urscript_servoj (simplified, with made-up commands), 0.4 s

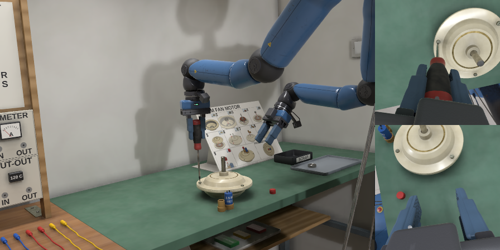R joints 22 -3 98 42 -89 -81, 469 -214 166, 33 58 -74, 87 -50 0, 50. L joints -20 38 59 0 -97 -27, 618 20 218, 0 0 -100, -73 -68 0, 30. Torso joints 838. Base. Camera -78 1168 438, 53 -84 -14, -85 -53 -6
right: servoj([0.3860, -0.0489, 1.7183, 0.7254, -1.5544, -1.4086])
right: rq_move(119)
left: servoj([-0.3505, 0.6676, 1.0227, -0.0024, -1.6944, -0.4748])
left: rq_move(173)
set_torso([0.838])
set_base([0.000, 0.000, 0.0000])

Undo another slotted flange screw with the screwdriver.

left: servoj([-0.3533, 0.6711, 1.0205, -0.0033, -1.6953, -0.8141])
left: rq_move(255)
set_base([0.000, 0.000, 0.0001])
